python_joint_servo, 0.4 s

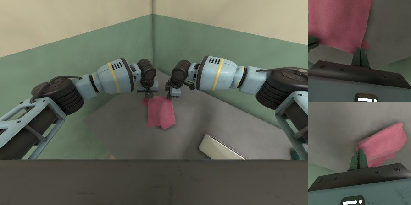R joints 106 24 -100 83 85 -67 -31, 568 -91 103, 14 14 -98, -99 -1 -14, 4. L joints 97 12 -86 74 70 -84 62, 570 34 105, 15 0 -99, 0 100 0, 2. Torso joints 461. Base. Head 0 52. Camera 155 0 571, 62 0 -78, 0 -100 0
right.servo_j([1.844, 0.424, -1.742, 1.442, 1.484, -1.171, -0.547])
right.gripper.move(0.004)
left.servo_j([1.695, 0.207, -1.504, 1.291, 1.228, -1.464, 1.090])
left.gripper.move(0.002)
torso.move(0.461)
base.move(0.000, 0.000, 0.000)
head.move(0.000, 0.901)

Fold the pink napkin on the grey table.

right.servo_j([1.722, 0.291, -1.756, 1.109, 1.538, -1.108, -0.753])
right.gripper.move(0.005)
left.servo_j([1.604, 0.068, -1.512, 0.919, 1.220, -1.347, 0.873])
left.gripper.move(0.005)
head.move(-0.002, 0.901)
